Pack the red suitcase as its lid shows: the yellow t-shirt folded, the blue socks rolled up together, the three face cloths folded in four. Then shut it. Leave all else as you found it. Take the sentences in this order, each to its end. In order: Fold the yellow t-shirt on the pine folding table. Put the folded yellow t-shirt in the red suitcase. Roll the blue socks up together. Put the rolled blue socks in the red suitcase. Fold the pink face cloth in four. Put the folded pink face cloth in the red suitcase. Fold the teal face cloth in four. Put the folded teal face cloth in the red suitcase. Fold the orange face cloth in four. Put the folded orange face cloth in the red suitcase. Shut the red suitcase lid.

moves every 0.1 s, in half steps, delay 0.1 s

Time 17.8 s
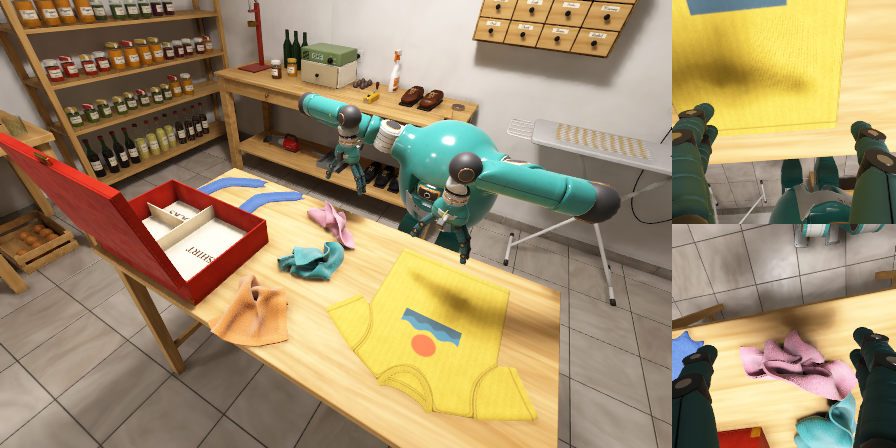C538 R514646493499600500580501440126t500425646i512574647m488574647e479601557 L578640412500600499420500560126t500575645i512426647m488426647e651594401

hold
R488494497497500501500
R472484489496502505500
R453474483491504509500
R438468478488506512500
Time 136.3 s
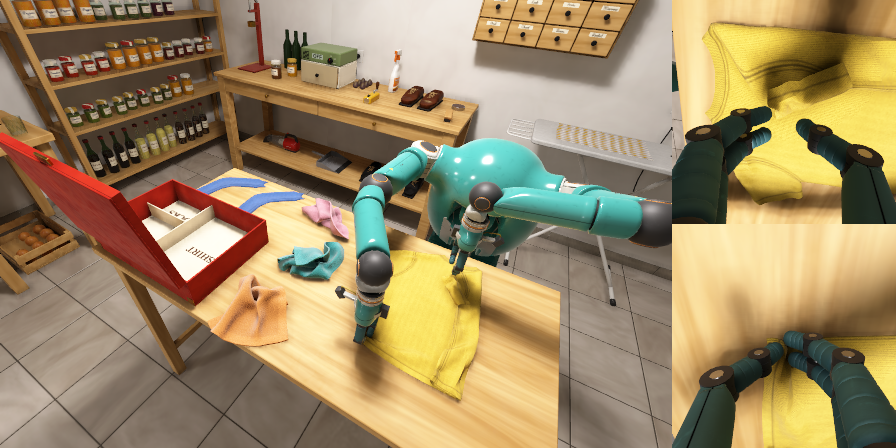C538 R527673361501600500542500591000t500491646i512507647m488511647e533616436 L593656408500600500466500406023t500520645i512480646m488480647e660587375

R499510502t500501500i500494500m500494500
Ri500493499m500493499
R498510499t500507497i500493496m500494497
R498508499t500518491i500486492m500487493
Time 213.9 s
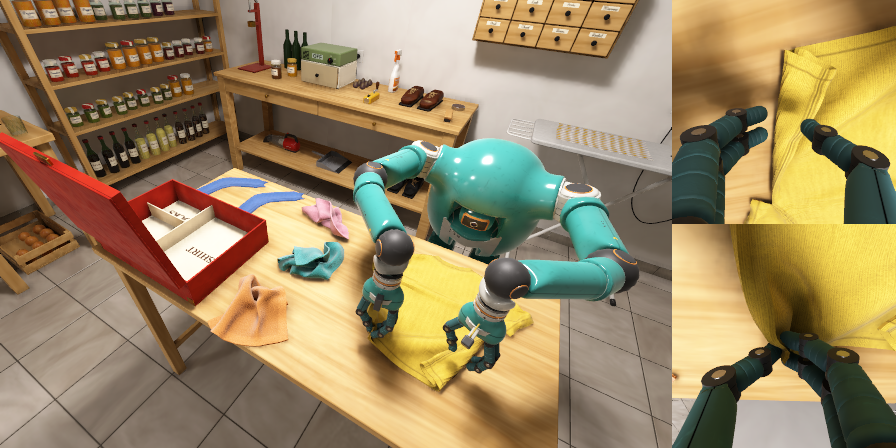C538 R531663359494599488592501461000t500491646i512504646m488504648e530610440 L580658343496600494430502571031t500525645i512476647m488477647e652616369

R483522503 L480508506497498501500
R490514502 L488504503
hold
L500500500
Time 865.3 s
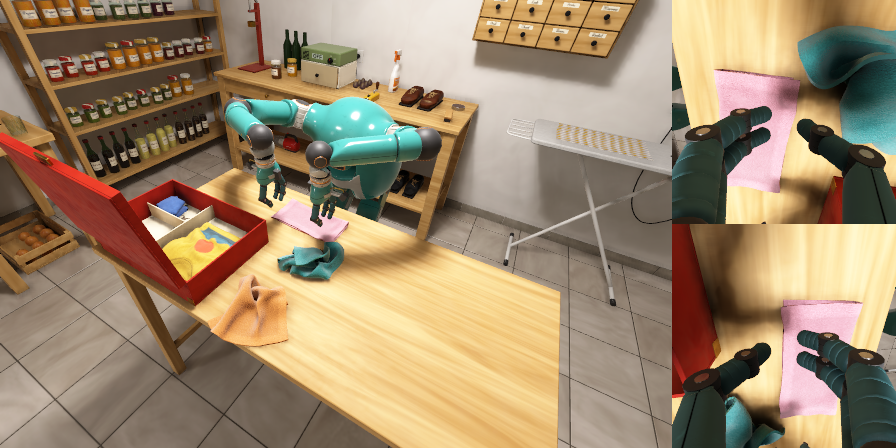C538 R455653470507599512545486588024t500479645i512521646m488520646e418601529 L498651448507599512455514412024t500521645i512480646m488479646e566591460

R500500500t500499500i500501500m500502500 Lt500502500i500498500m500499500
R505498503500506500500t500494500i500505500m500506500 L502498501499506502500t500506500i500494500m500495500
R511494505497512501500 L502496501499512502500
R515492505497518501500i500504500 L502496501498518504500m500496500
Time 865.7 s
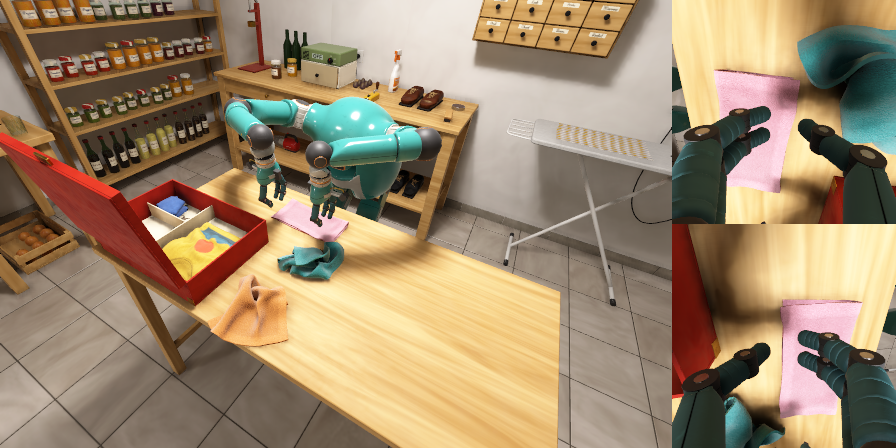C538 R456652470507599512548486587030t500476645i512523646m488523646e417600529 L498651448506599511453513413031t500525645i512477647m488477646e567591460

R517492506497522501500 L502496501500522504500
R520492505496524503500 L504494500500524504500
R522492506495524502500 L504496500498524504500
R523494506496524500500 L504496502498524504500
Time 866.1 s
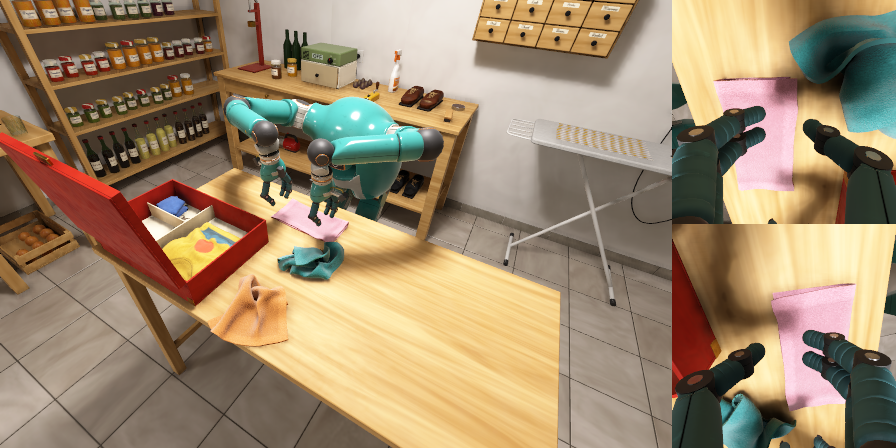C538 R459651471507599509560489579036t500473645i512526646m488526646e417599530 L499650448505599510441511420036t500527645i512474647m488474646e568591460

R523494506497524501500 L504498502500524504500
R524496505497524501500 L504498500500524504500
R525496503495524502500e505484503 L504498500498524504500
R525496503495524502500e507480503 L504498502498524504500
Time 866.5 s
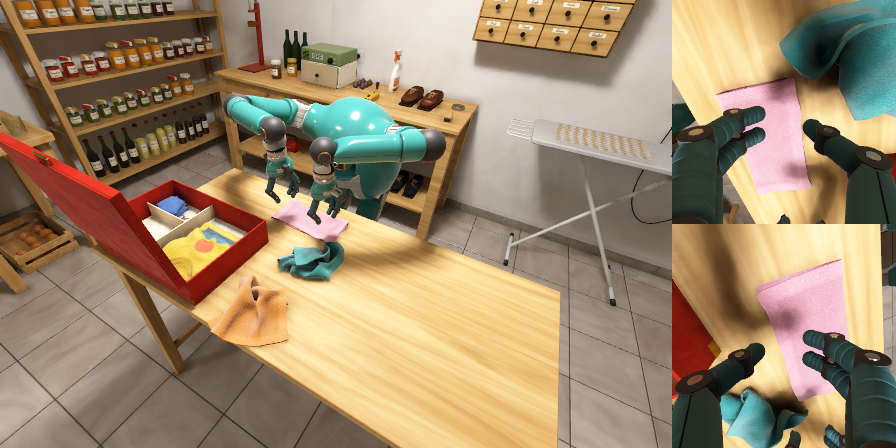C538 R464650472507600504573492568036t500473645i512526646m488526646e417597530 L500649448504600509427509432036t500527645i512474647m488474646e570592459

R526496506497524501500e510486498 L503498504499524506500
R527500504497522501500 L504498502499524506500
R528500502495522502500 L504500500498524504500
R528500502496524503500 L504500500498522504500
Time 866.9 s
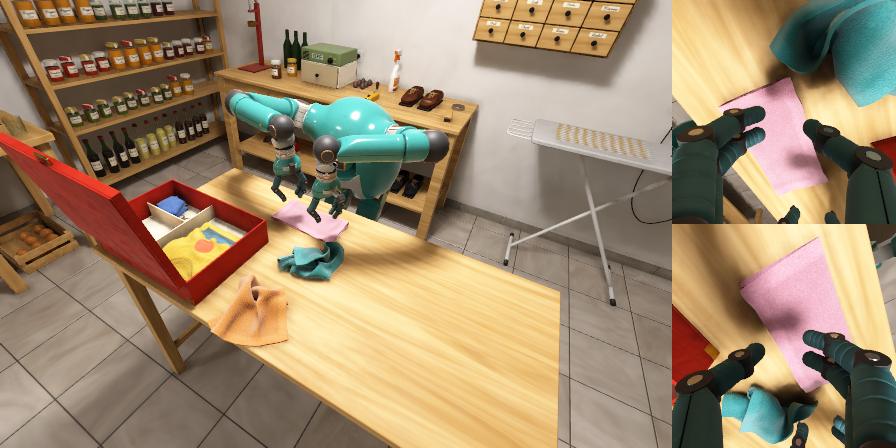C538 R471649473506600499585495552036t500473645i512526646m488526646e419594530 L500649449502600507414505448036t500527645i512474647m488474646e573592459

R528498502497524501500 L504500500500522504500
R530500503496524503500 L504500502500524504500
R532502502498524504500 L504502502500524504500
R533502500498524504500 L505502503500524504500
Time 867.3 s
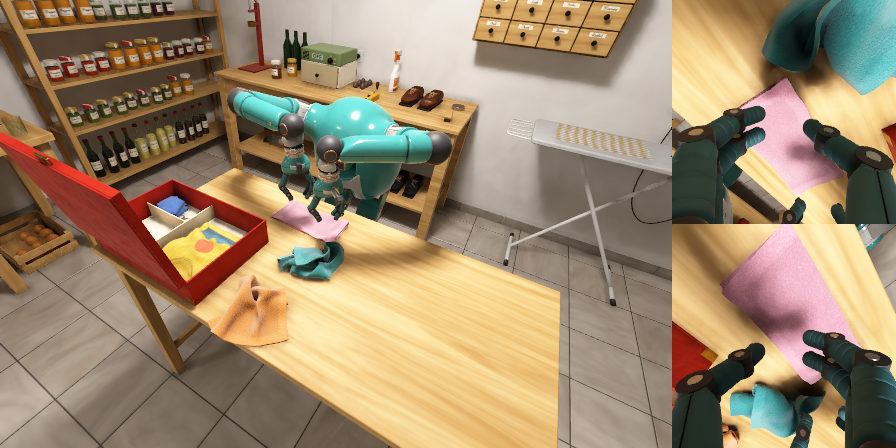C538 R476649473504600496592497538036t500473645i512526646m488526646e422592529 L501649449500600506408502462036t500527645i512474647m488474646e574593459

R533502500498524504500 L506502501502522505500
R538504500498524504500e535484487 L504504500502522505500e508500502
R538504498500524504500 L504506500501524503500
R538504498500524504500 L505504503500524504500
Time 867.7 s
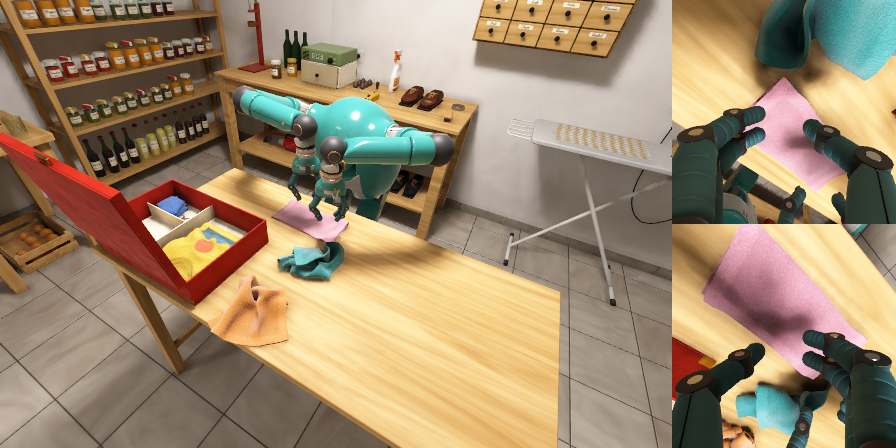C538 R484649473501600494598501521036t500473645i512526646m488526646e428590527 L502650449498600507402499478036t500527645i512474647m488474646e577594459

R538506498498524504500 L505506503500522504500
R539508496498524504500 L506508501500522504500
R539506496498524504500 L506508501500524504500
R539508496497524505500 L506506501502524505500
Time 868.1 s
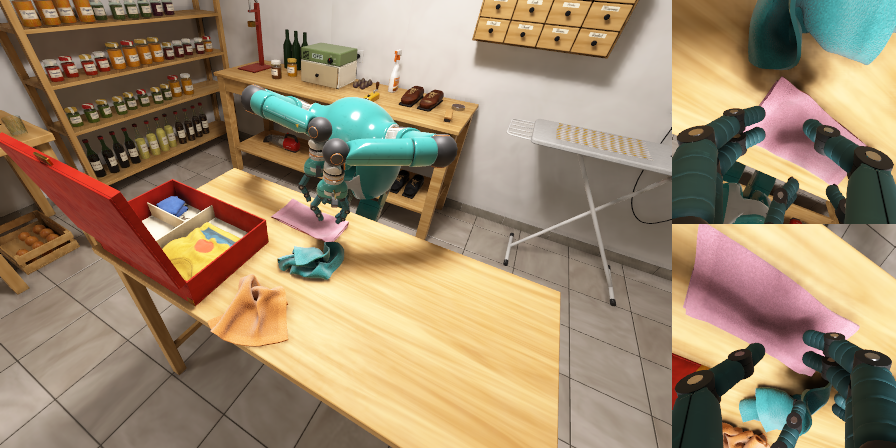C538 R492651473496600494600504503036t500473645i512526646m488526646e436588523 L503651449496600508400497496036t500527645i512474647m488474646e579595459

R537508495497524505500 L504508502502522505500
R537508495498522504500 L504510502500522504500
R536510495498522504500e544494492 L504510502500524504500
R536512495498524504500 L504510502501524503500
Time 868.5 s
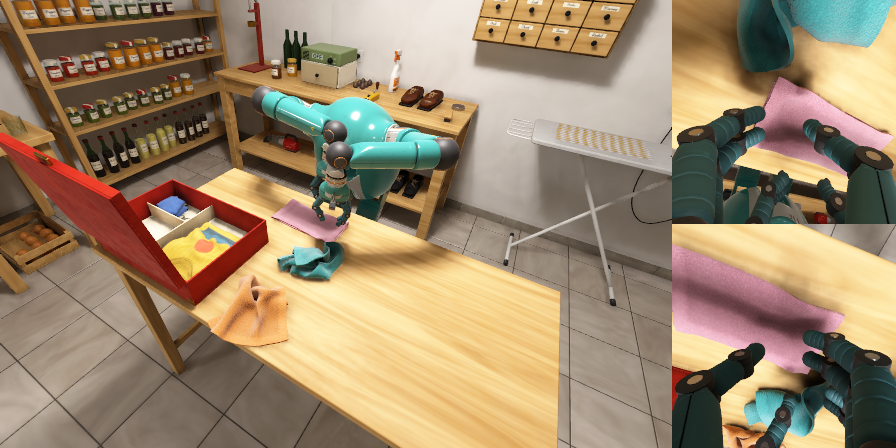C538 R500652472492599494599507486036t500473645i512526646m488526646e446588520 L504653450494599509401493513036t500527645i512474647m488474646e581597459

R536512495498524504500 L505512503501524503500
R533518495501524503500 L504516502501522503500
R531524495501524503500 L504520502503522504500
R532532493501524503500 L504526502503524504500
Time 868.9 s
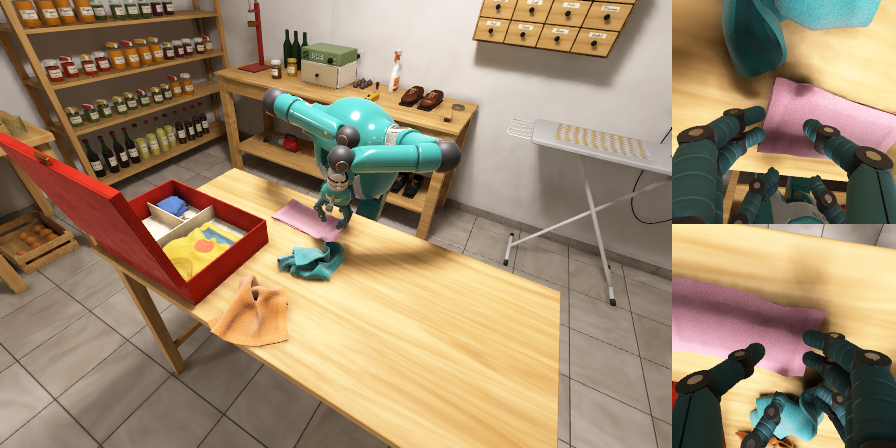C538 R507655470488599495594510468036t500473645i512526646m488526646e455588518 L505655450494599511405491530036t500527645i512474647m488474646e582599458

R530534492501522503500 L502526501500524504500
R525528494501518503500 L502522501501518503500
R517520497499514502500 L502516501501512503500
R507510499 L502510501500506500500
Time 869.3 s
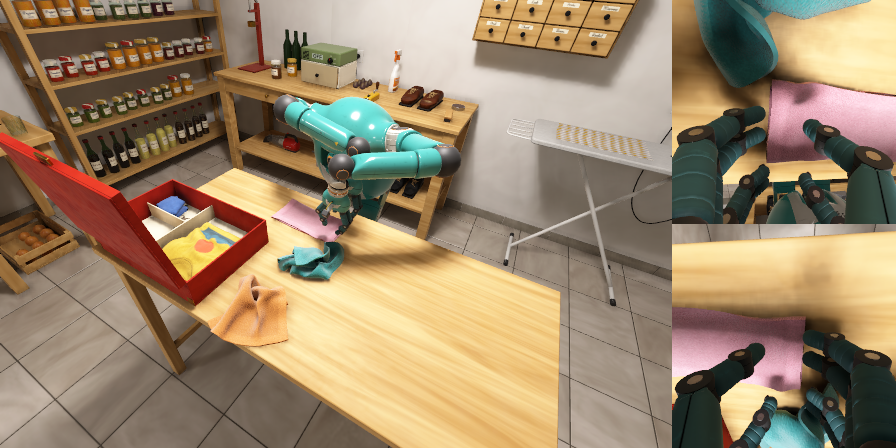C538 R514662469485599498588512453036t500473645i512526646m488526646e464593516 L506660450494599513412488545036t500527645i512474647m488474646e582602458

R501502498500502500500 L500504500500502500500
hold
hold
R501506498 L501504498
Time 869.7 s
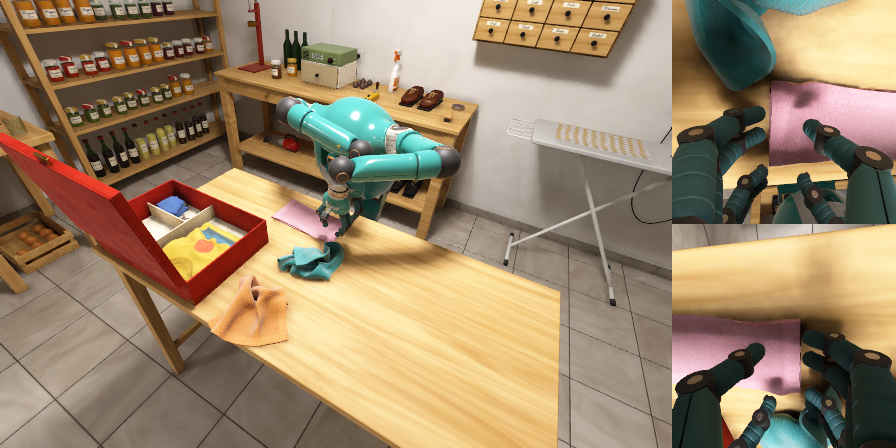C538 R514663469485599499586512450036t500473645i512526646m488526646e466593515 L506662450494599514413488548036t500527645i512474647m488474646e583603457

R500510496 L501508498e497494501
R501516494 L500514496e500500500
R501518494 L500516496e498502499
R500520496 L501520498498500499500e501508498
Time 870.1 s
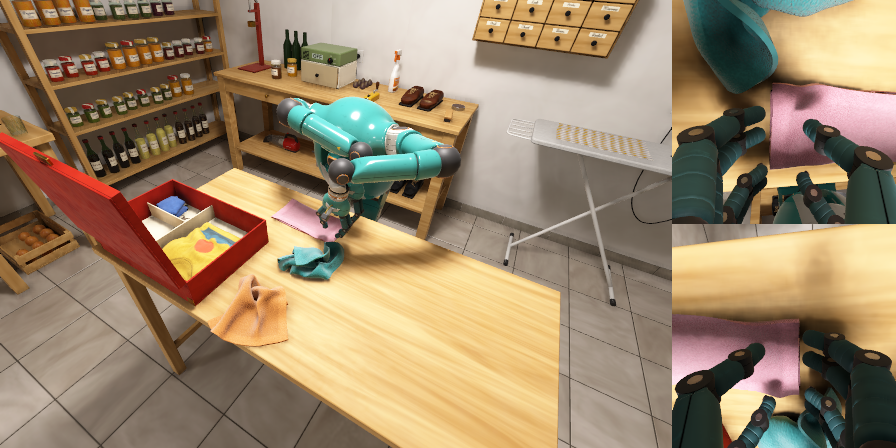C538 R515665468485599499586512450036t500473645i512526646m488526646e466595515 L506663450493599514413487548036t500527645i512474647m488474646e582602457

R499520497 L500518500e499508497
R500520500 L500520500e499508497
R500520500 L500520500e501508498
R500518500 L500518500e498504499
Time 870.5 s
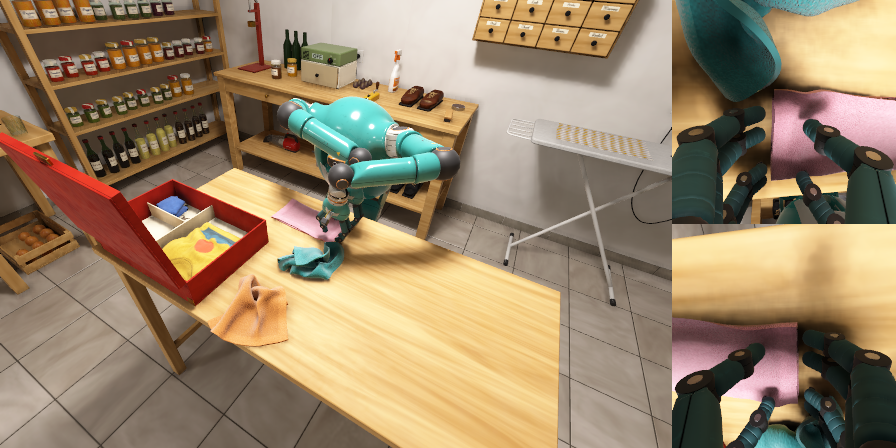C538 R515669467485599499586512451036t500473645i512526646m488526646e466597514 L506667449494599513413488548036t500527645i512474647m488474646e582604457

R500512500 L500512500e498502499
hold
L500502500
hold
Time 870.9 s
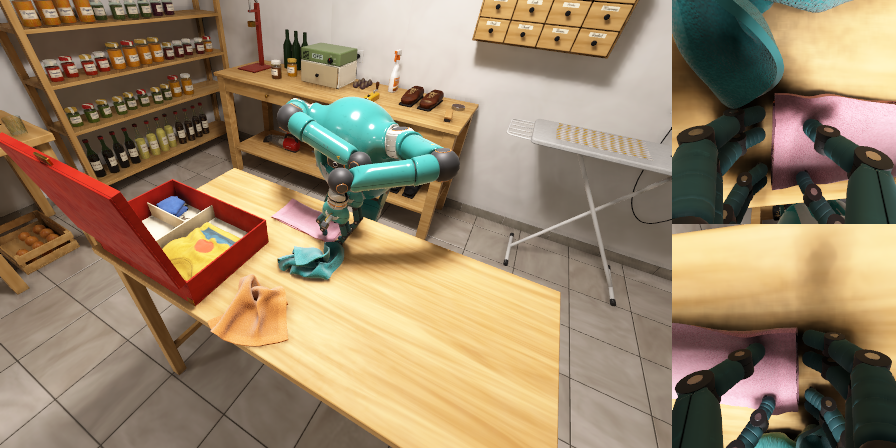C538 R515672467485599499586512451036t500473645i512526646m488526646e466598514 L506670450494599513413488548036t500527645i512474647m488474646e582605457

hold
R500500500
R500502500 L500500500
R500504500 L500502500
R498506499 L500504500
L499506502
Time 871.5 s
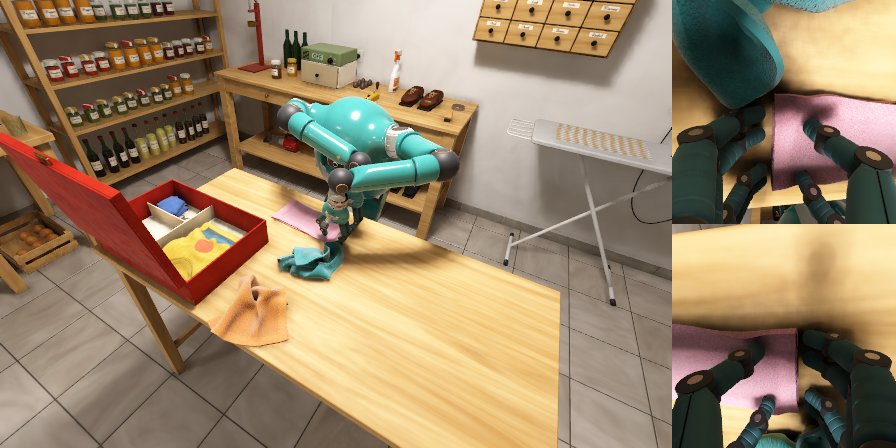C538 R515672467485599499586512451036t500473645i512526646m488526646e466599514 L506670449494599513413488548036t500527645i512474647m488474646e582605457

R498504499
R498506499 L500502500
hold
Ri500501501 L500504500
hold
Lt500500501i500499501
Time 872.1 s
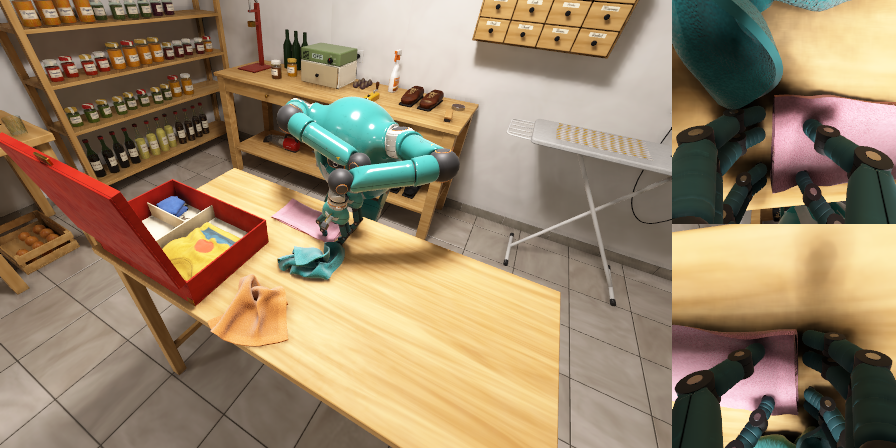C538 R515673467485599498586512451036t500473645i512525646m488526646e466599514 L506671450494599513413488548036t500527646i512475646m488474646e582605457

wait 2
R498504499500500500500
R497504501499500497500 L500504500499502497500
R497504501496500494500i500502501 L500504500498502495500t500501500i500498501
R497504501495500491500t500500501 L497502501497502492500
R498504499495500491500 L497502501497500492500
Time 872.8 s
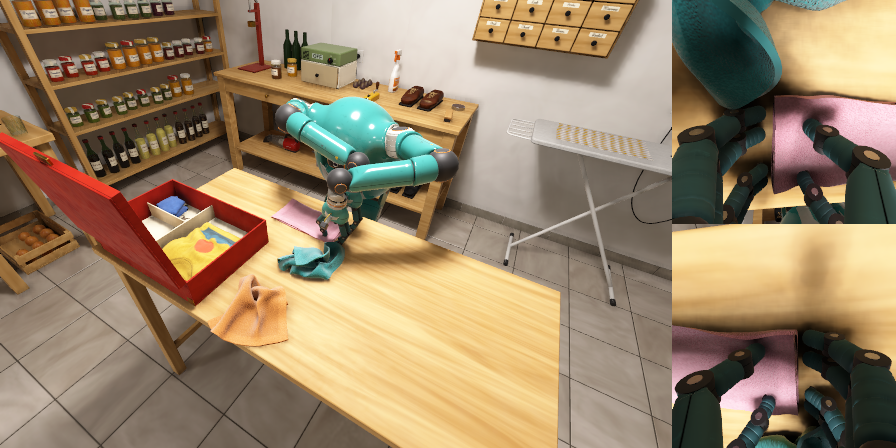C538 R514673468489599497586508450035t500473645i512526646m488526646e462598514 L506671450496599511413491549036t500527646i512475647m488474646e580605456

Ri500501501 L500504500498500495500
Lt500501500
R500506500i500499499
Ri500499499
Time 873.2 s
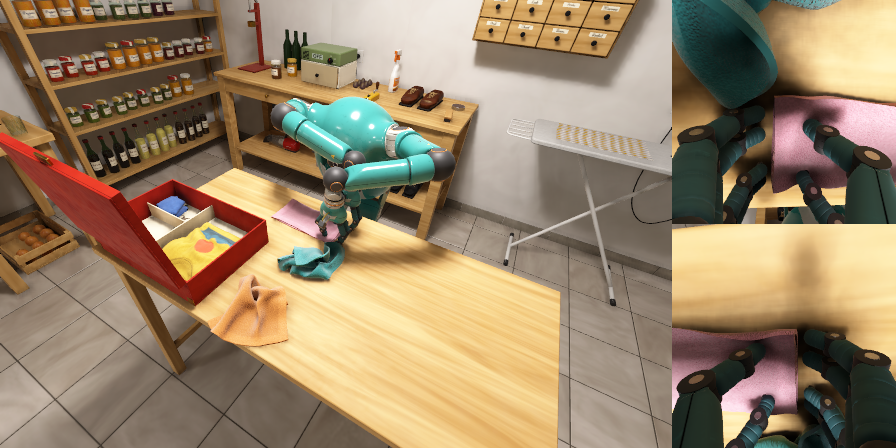C538 R514673467491600495587505450035t500473646i512526647m488526646e461598514 L506671450499599510413494549036t500527645i512474647m488474646e579604456

Li500499500
Rt500499500
Rt500505500i500496500m500497500 Lt500496500i500505500m500504500
R497506501501500503500t500506500i500495500m500496500 L498504499501500503500t500495500m500505500
R496504503502500505500i500495500m500496500 L497502501503500504500t500495500i500506500
R496504503504500506500t500506500i500495500m500496500 L496502503504498506500t500495500i500506500m500505500
R496504503505500504500t500506500i500495500m500496500 L496502503504498506500t500495500i500506500m500505500
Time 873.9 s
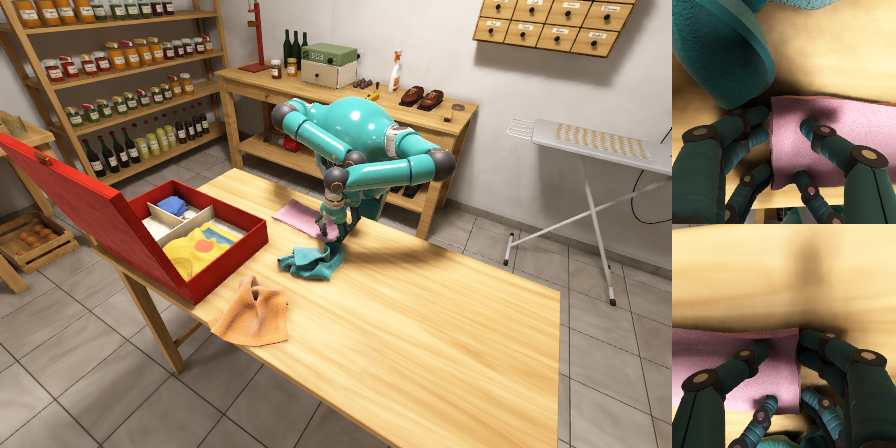C538 R514673468489599496586507450027t500478646i512522647m488522646e462598514 L505671450498599511413493549028t500523646i512478647m488478646e579605456

R495502502505500504500t500506500i500495500m500496500 L495502502504500506500t500495500i500506500m500505500
R495504502502502505500t500506500i500495500m500496500 L495504502504500506500t500495500i500506500m500505500
R496504503502502505500t500506500i500495500m500496501 L495502502504500506500t500495500i500506500m500505500
R496504503504500506500t500506499i500495500m500496500 L495502502504500506500t500495500i500506500m500505500
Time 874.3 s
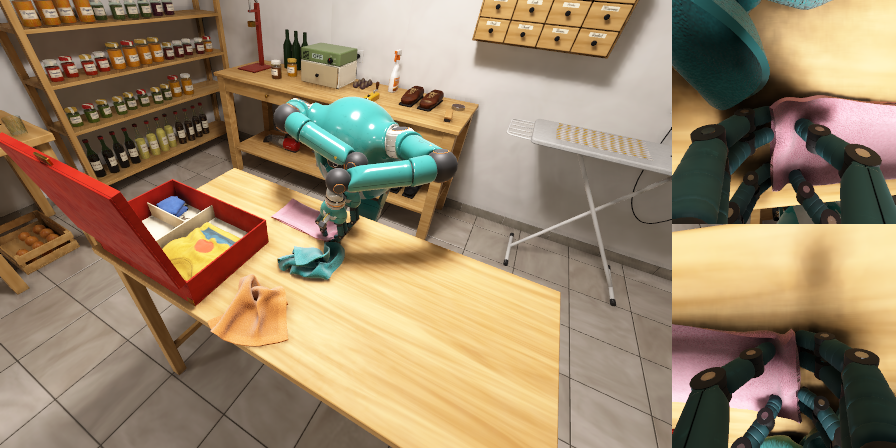C538 R513673468485599499586512450017t500484646i512517647m488518646e464598514 L504671451493599513413488548017t500518646i512485647m488484647e581605456

R495504502504500506500t500507499i500494500m500495500 L495502502504498506500t500495500i500506500m500505500
R494504504504500506500i500494500m500494500 L495502502504498506500t500494500i500506500m500506500
R494502504504500506500t500506500i500494500m500495500 L494502504504500506500i500506499m500507499
R496502503504500506500t500500499i500493500m500494500 L494502504504500506500t500499499i500507499m500508498
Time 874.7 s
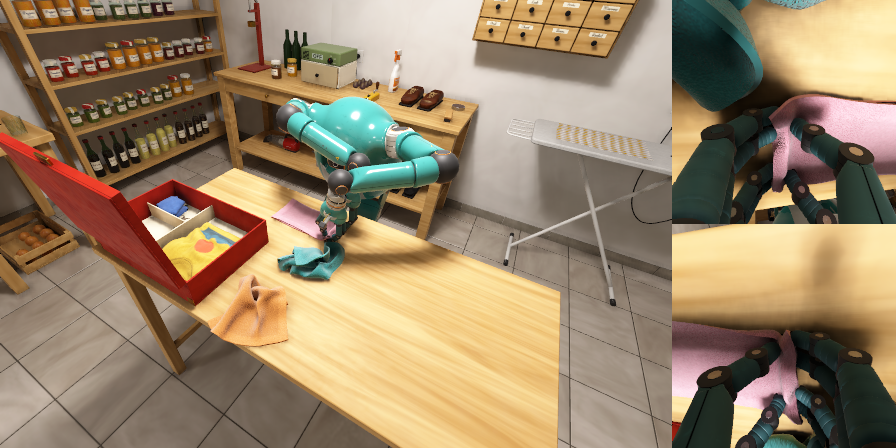C538 R511673469480598501585518450006t500489646i512512647m488513647e466599514 L503671451488598516414482547007t500513646i512491648m488486648e582606456

R498504504i500492499m500494499 Li500507499m500509498
Rt500500499i500492498m500493499 Lt500499499i500507499
Ri500492499m500494500 Lt500498500i500507499m500508499
Rt500501500i500492499m500494500 Lt500498500m500508499
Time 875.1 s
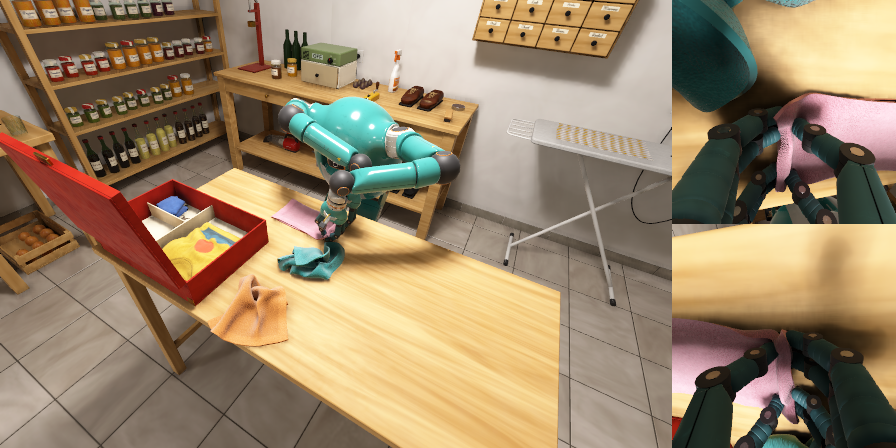C538 R511673469478598502584520450005t500486646i512508648m488509647e467599513 L502671452486597518414479547006t500515646i512494648m488490648e583607456

Ri500497498m500493499 Lt500498499m500509498
Rt500508497i500493497m500493497 Lt500492497i500508497m500508497
Rt500520492i500485493m500486493 Lt500481491i500515492m500515492
Rt500528485i500477488m500480488 Lt500472486i500522488m500522488
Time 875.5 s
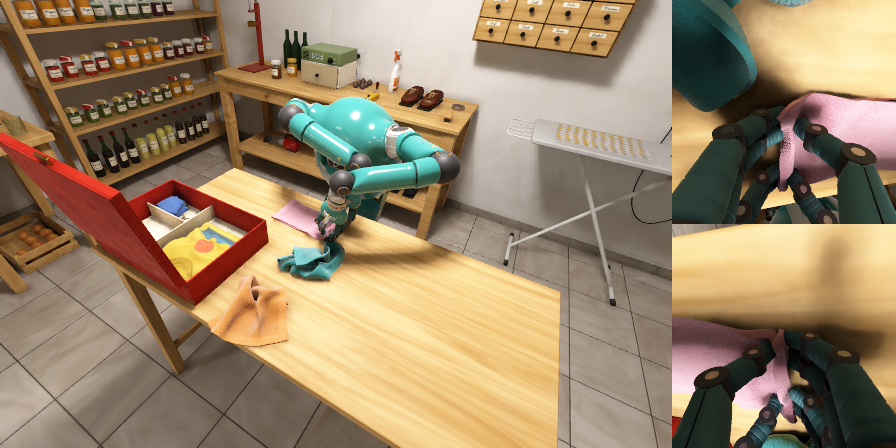C538 R511673469478598502584520450003t500485646i512506648m488505648e467599514 L502671452486597518414479547005t500516646i512496648m488493648e583607456

Rt500530483i500476487m500478487 Lt500470484i500524486m500523487
R500502500
R499494502 L498494499
R496486503501500498500 L496486500498500499500
R494478504500500496500 L493478501497500496500
R493474506498500495500 L490474502496500494500
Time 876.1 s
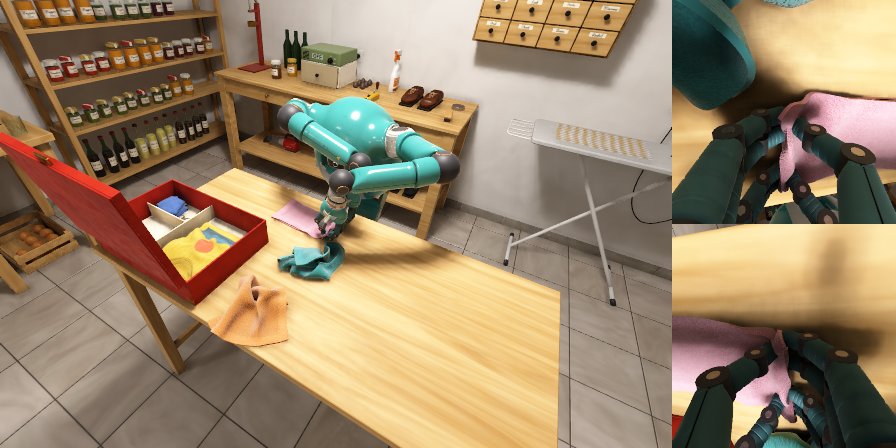C538 R510671469478598502585520450000t500487646i512504647m488505647e466598514 L502670452486598517414480547003t500515646i512496648m488495647e583606456

R490474507496500494500 L488472503494500493500
R490476507495500491500 L487474505495500491500
R488476508496500489500 L484474506495500491500
R485476508496500489500 L484476506495502491500
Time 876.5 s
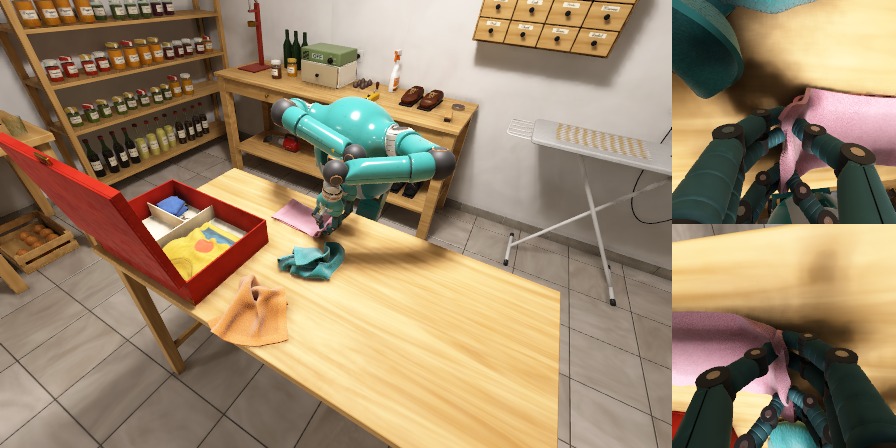C538 R509666470483599500585515450000t500487646i512504647m488505647e460595515 L500665453492599514413486547002t500515646i512496648m488495647e578603456

R484478510495500491500 L483476508493502490500
R483480512495498491500 L483478508493500490500
R482480511495498491500t500528484e462480515 L481478509495500491500
R481480513497500492500 L478480510495500491500
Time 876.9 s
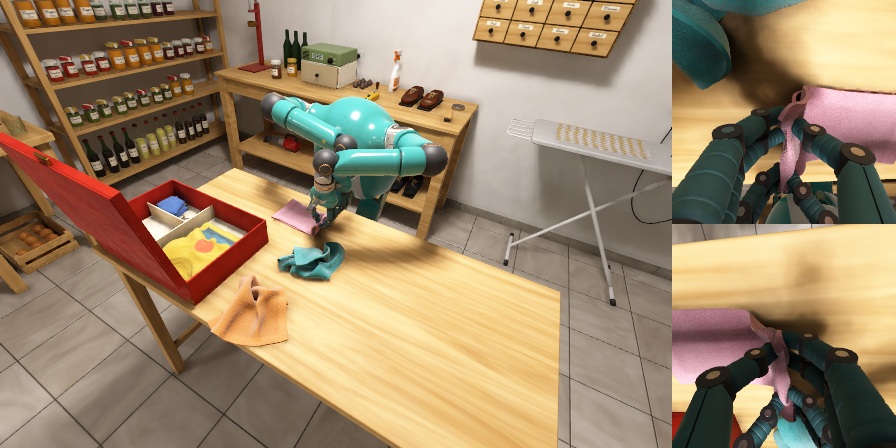C538 R505661472490599496587507450000t500487646i512504647m488505647e451591518 L497660455499599510413494549002t500515646i512496648m488495647e572600456

R478480514496500494500 L477480511494500493500
R478482514494500493500 L477480511494500493500
R478484514495500491500 L475480511496502494500
R476486513497498492500 L475484511497502492500
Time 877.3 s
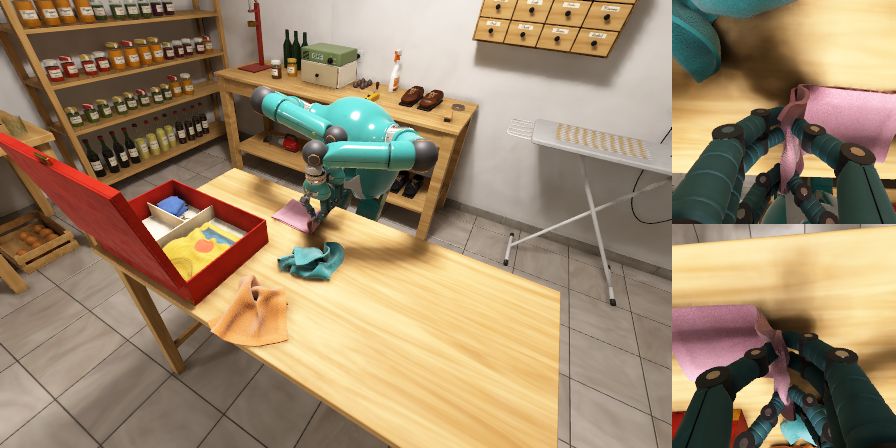C538 R500657475496600492587499450000t500488646i512505647m488506647e440587522 L492655458505600507413501549002t500515646i512496648m488495647e562597457

R476488513497498492500 L474488512495500491500
R475490515497500492500 L474490512494500493500
R475492517497500492500 L472490513494500493500
R475494517495500491500 L473492512495500491500e457486513
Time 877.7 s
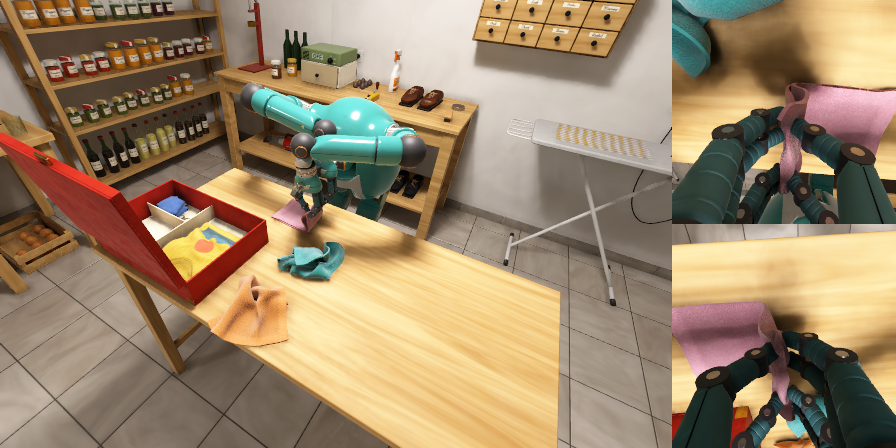C538 R496654478502599490587493451000t500488645i512505647m488506647e434587525 L487653460510599504413506550002t500514645i512496648m488495647e556596458

R473496516495498491500e459494527 L472492513495500491500
R473496516495498491500e461496526 L472494513494500493500
R475496515496500494500 L474496514494502493500
R475500515496500494500 L474498514495502491500
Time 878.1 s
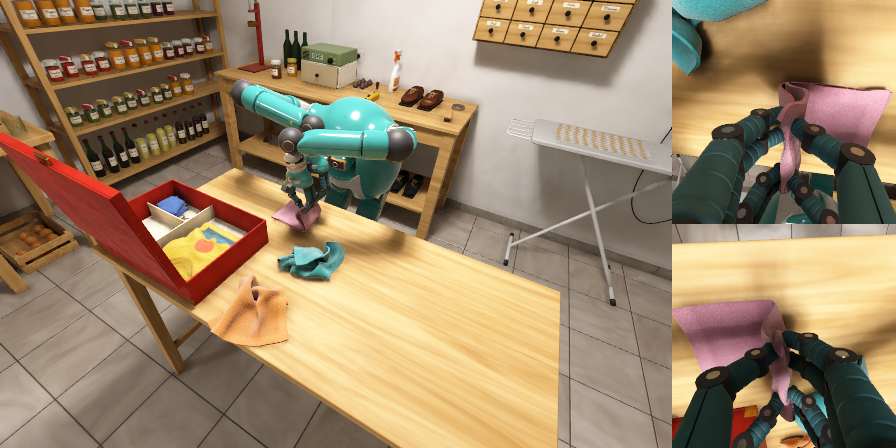C538 R490653481508599486587486452000t500488645i512505648m488506647e424586531 L482652463516599501414513549002t500514645i512495648m488495647e547593461

R475502515495498491500 L472500513495500491500
R473504516495498491500 L472504513495500491500
R473508516495500491500 L474508512494500493500
R475510515495500491500 L474510512494500493500
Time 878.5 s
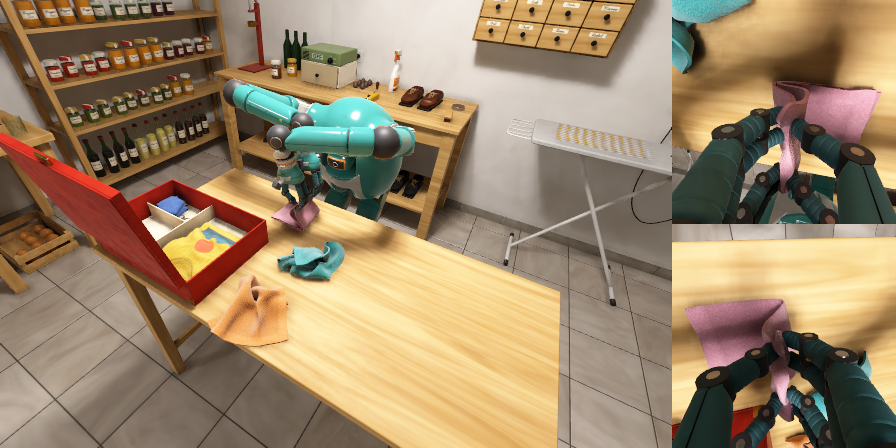C538 R485653484514598483586480453000t500488645i512505648m488506647e416588536 L476652466522597498416520550002t500514645i512495648m488495647e538593464

R475512515497500492500 L474510512494502493500
R475512515497500492500 L474512512495502491500
R475514515497498492500 L474512512495500491500
R476516513496498494500 L475514511494500493500
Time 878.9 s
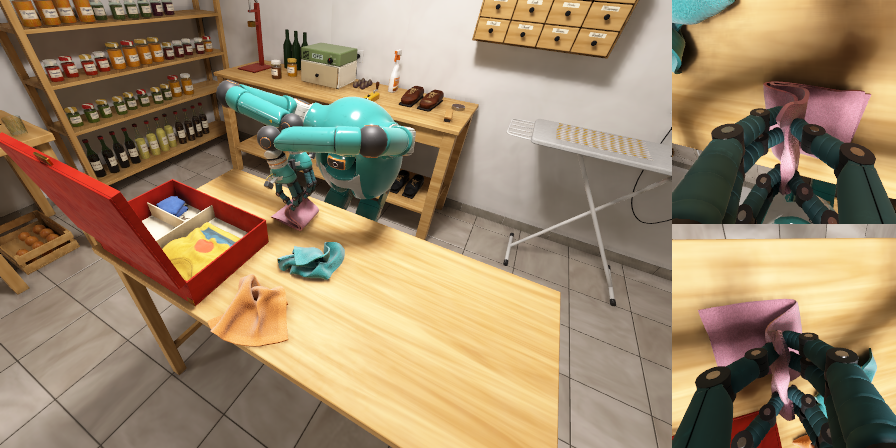C538 R479656487521596479584472454000t500488645i512505648m488506647e406592544 L470654470529596494418528550002t500514645i512495649m488495647e527595469

R477516511496500494500 L477514511494500493500
R479518512496500494500e473512529 L478516510494500493500
R479520512496500494500e475510530 L478518510496502494500
R479520512496498494500 L480520510496502494500
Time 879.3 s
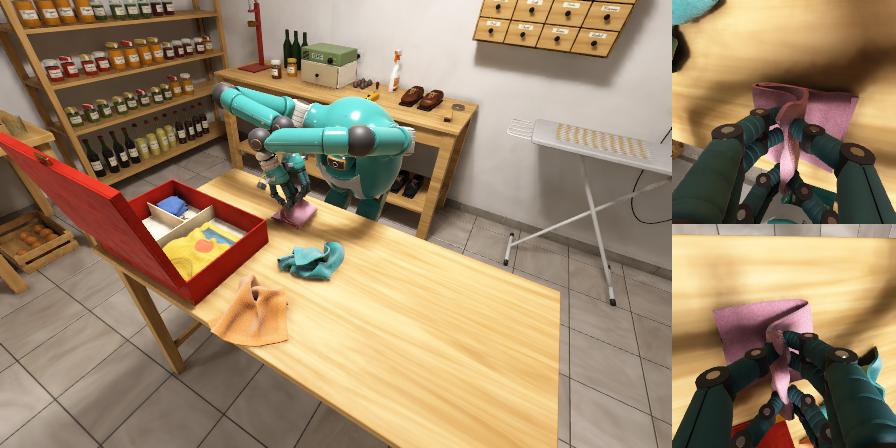C538 R474659490525594477583467456000t500488645i512505648m488506647e401595550 L465658472534594490419534548002t500514645i512495649m488495648e519598473

R484516510498498495500 L483516508
R490512507497500496500 L489512504497500496500
L496506500
R499502502
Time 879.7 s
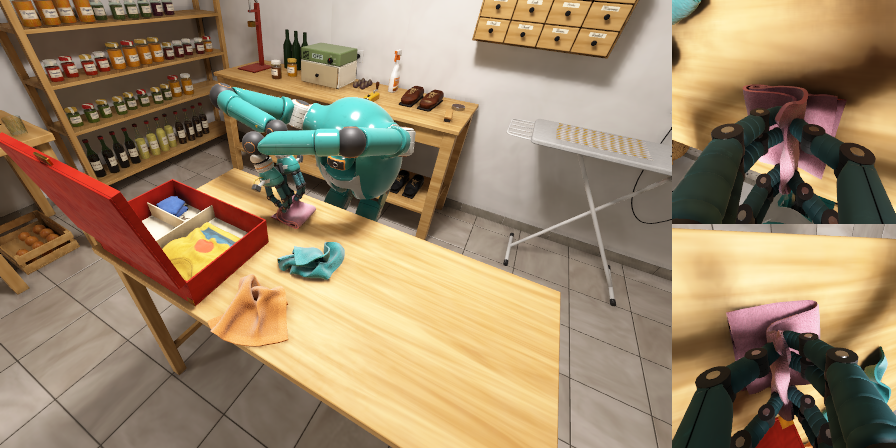C538 R471662492528593475582463457000t500488645i512505648m488506647e398597553 L463661474536592489421537548002t500514645i512495649m488495648e516599475

hold
hold
R504498497502500501500 L504496497501500503500
R506496496503500504500 L506490496
R511492494504500506500 L510486493502498505500
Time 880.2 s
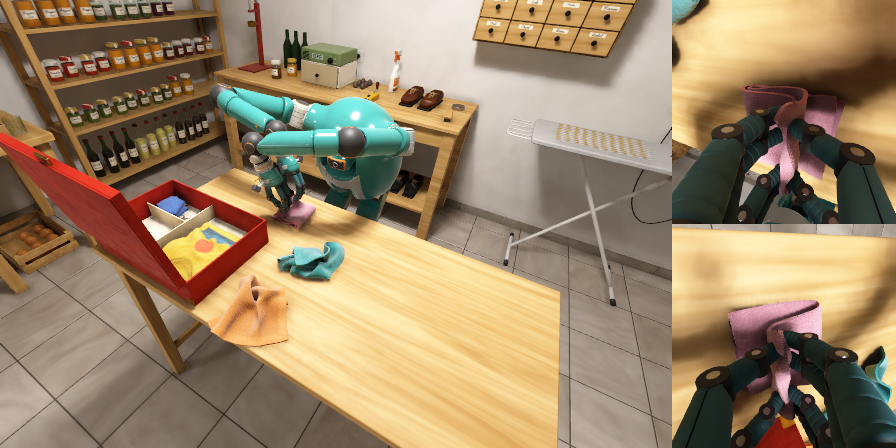C538 R471662492528593475582463457000t500488645i512505648m488506647e398597553 L463661474536593489421537549002t500513645i512495649m488495648e516599475

R514490493504500506500 L511486494504498506500
R515490492504500506500 L512486492504500506500
R515490492504502506500 L512486492504500506500
R515492492504502506500 L512488492504500506500
